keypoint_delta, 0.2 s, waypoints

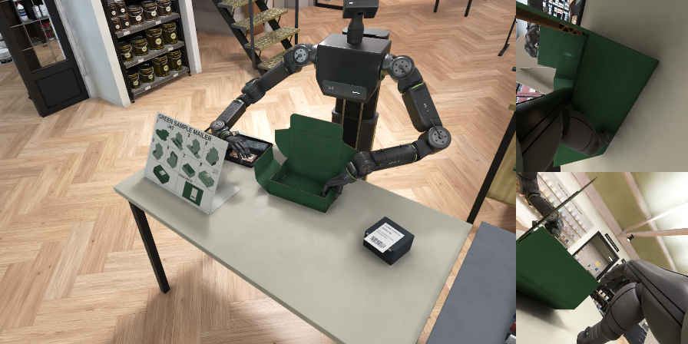R -99 914 1253, 38 68 -62, 43 -73 -53, 72, tips 12 -3 104, 18 82 105, 4 82 105, -10 82 102, -23 81 89. L 243 1002 1068, -21 87 -45, 87 -5 -50, 4, tips 11 -32 103, 18 -49 104, 4 -49 104, -11 -49 102, -23 -53 91. Base. Camera 1023, -3 62 78, 100 5 0

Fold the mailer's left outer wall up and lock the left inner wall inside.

R507526493498504503503497499t500500500m500500500r500500500l500501500 L503515501492497496500496492t506469481i499514494m500507496r501505498l500500500 B500500500
